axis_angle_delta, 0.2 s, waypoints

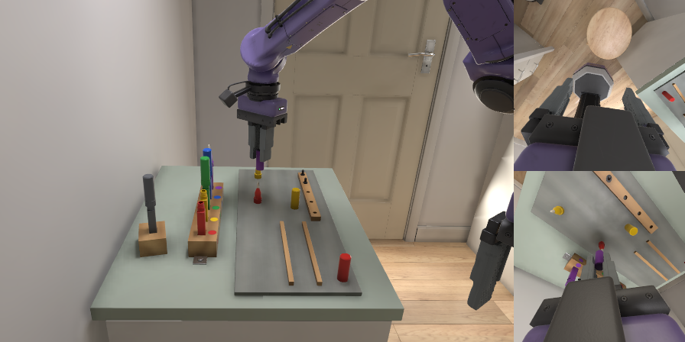R 370 -573 120, 0 0 -100, -28 96 0, 17. L 475 -6 165, 0 0 -100, 0 -100 0, 94. Camera 834 57 421, -54 -74 -40, -82 58 3

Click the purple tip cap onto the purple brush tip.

right position: 4.2 -3.1 4.4; rotation: 0.00 0.00 1.00 12.0; gripper: 0.0
left position: 0.0 0.0 0.0
